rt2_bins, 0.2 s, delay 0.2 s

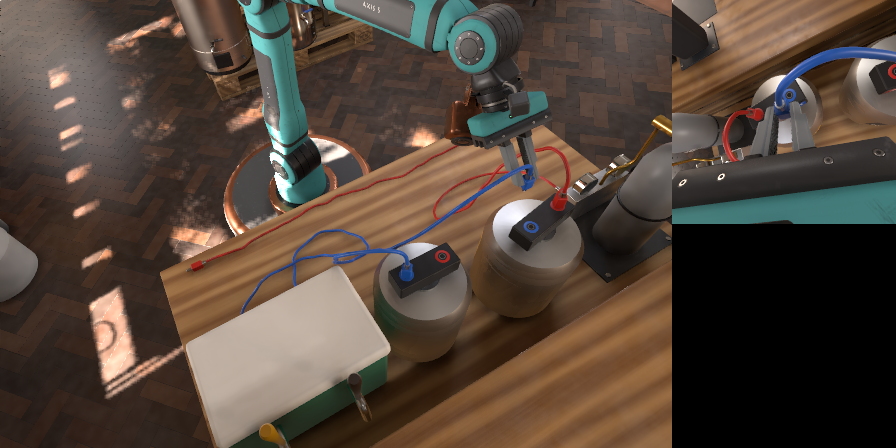R 772 162 347, 63 1 -78, -18 -97 -16, 16. Camera 1039 -292 893, -53 22 -82, 50 86 -10

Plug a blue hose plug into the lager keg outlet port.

0 136 127 117 122 126 131 255
